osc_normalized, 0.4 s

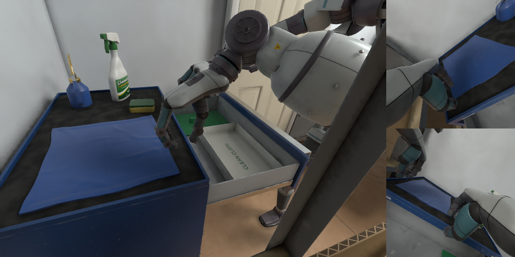R 692 -158 243, 42 -1 -91, 91 -2 42, 36, tips 21 30 154, 30 86 155, 6 86 155. L 807 78 249, 5 6 -100, -100 1 -5, 35, tips 21 -30 153, 30 -85 155, 6 -85 154. Base. Camera 926 425 507, -33 -78 -53, -93 36 5

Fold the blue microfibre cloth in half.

[0.609, -0.044, -0.012, -0.003, 0.353, 0.039, 0.40, 0.000, 0.000, 0.000, 0.000, 0.000, 0.000, 0.000, 0.000, 0.000, 0.182, -0.022, -0.162, -0.002, -0.029, 0.026, 0.42, 0.000, 0.000, 0.000, 0.000, 0.000, 0.000, 0.000, 0.000, 0.000, 0.000, 0.000, 0.000]
